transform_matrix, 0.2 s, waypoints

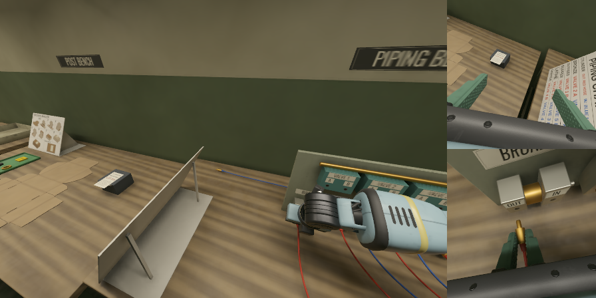R 504 -267 918, 46 -16 -87, -34 -94 -1, 15. L 360 516 1251, 83 -9 -55, -11 -99 0, 110. Base. Camera 170 0 1403, 87 0 -49, 0 -100 0
right matrix: 0.817 -0.343 0.463 0.504 -0.303 -0.939 -0.162 -0.267 0.490 -0.008 -0.871 0.918; gripper: 0.015
left matrix: 0.544 -0.107 0.832 0.360 -0.062 -0.994 -0.087 0.516 0.837 -0.005 -0.548 1.251; gripper: 0.110
base: 0.000 0.000 0.000

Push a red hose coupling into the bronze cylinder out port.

right matrix: 0.817 -0.343 0.463 0.512 -0.303 -0.939 -0.162 -0.271 0.490 -0.008 -0.871 0.918; gripper: 0.000
left matrix: 0.537 -0.107 0.837 0.361 -0.063 -0.994 -0.087 0.515 0.841 -0.006 -0.540 1.252
base: 0.000 0.001 0.001
